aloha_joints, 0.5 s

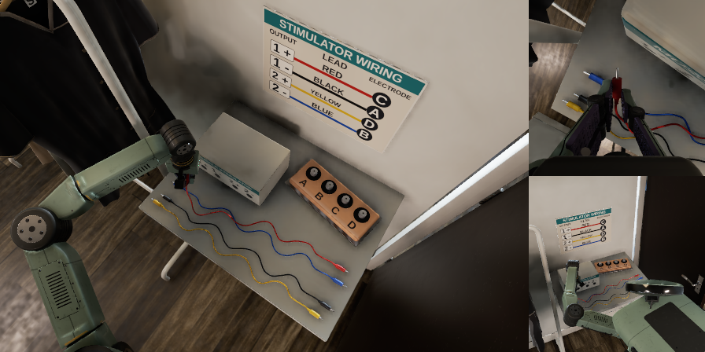R joints -60 109 85 91 75 99 124, 740 138 73, -2 11 -99, 40 -91 -11, 11. Torso joints 591. Base. Camera 441 -267 1020, 39 19 -90, 44 -90 0
[-1.045, 1.900, 1.486, 1.588, 1.317, 1.724, 2.171, 0.09, 0.591, 0.000, 0.000, 0.000]

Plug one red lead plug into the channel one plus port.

[-1.041, 1.833, 1.456, 1.553, 1.339, 1.711, 2.565, 0.00, 0.591, 0.000, 0.000, 0.000]
